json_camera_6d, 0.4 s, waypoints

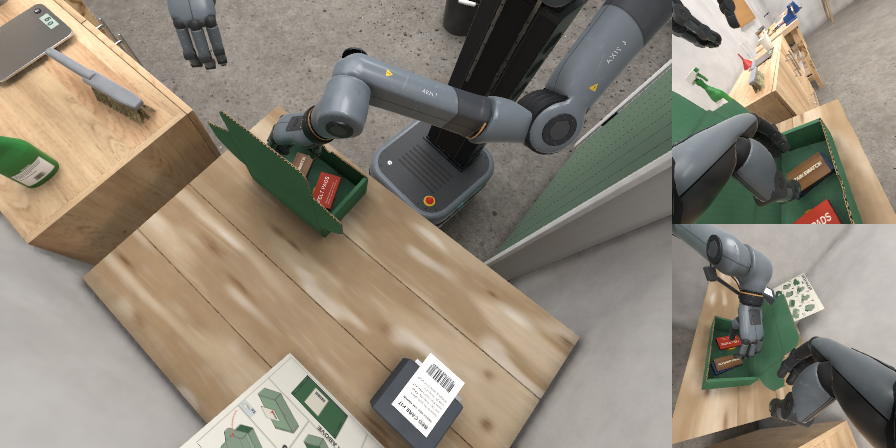R -213 -311 607, -4 34 94, 19 93 -32, 30, tips 17 24 123, 26 71 124, 6 71 124, -15 70 121. L -76 -158 731, 2 34 94, 94 31 -13, 43, tips 17 -17 123, 26 -76 125, 6 -76 124, -15 -76 121. Base. Camera 754, -2 -34 -94
{"right": {"position": [-0.213, -0.311, 0.607], "rotation": [0.981, -0.165, 0.098, 0.189, 0.927, -0.325], "gripper": 0.030, "thumb": [0.017, 0.024, 0.123], "index": [0.026, 0.071, 0.124], "middle": [0.006, 0.071, 0.124], "ring": [-0.015, 0.070, 0.121]}, "left": {"position": [-0.076, -0.158, 0.731], "rotation": [0.340, -0.888, 0.311, 0.940, 0.313, -0.133], "gripper": 0.043, "thumb": [0.017, -0.017, 0.123], "index": [0.026, -0.076, 0.125], "middle": [0.006, -0.076, 0.124], "ring": [-0.015, -0.076, 0.121]}, "base": [0.000, 0.000, 0.000]}

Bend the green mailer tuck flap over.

{"right": {"position": [-0.186, -0.248, 0.551], "rotation": [0.976, 0.207, -0.069, -0.218, 0.926, -0.307], "gripper": 0.029, "thumb": [0.017, 0.024, 0.123], "index": [0.026, 0.070, 0.125], "middle": [0.006, 0.071, 0.124], "ring": [-0.015, 0.071, 0.121]}, "left": {"position": [0.001, -0.111, 0.705], "rotation": [0.491, -0.825, 0.279, 0.871, 0.456, -0.182], "gripper": 0.037, "thumb": [0.017, -0.022, 0.124], "index": [0.026, -0.072, 0.124], "middle": [0.006, -0.074, 0.124], "ring": [-0.016, -0.075, 0.121]}, "base": [0.000, 0.000, 0.001]}
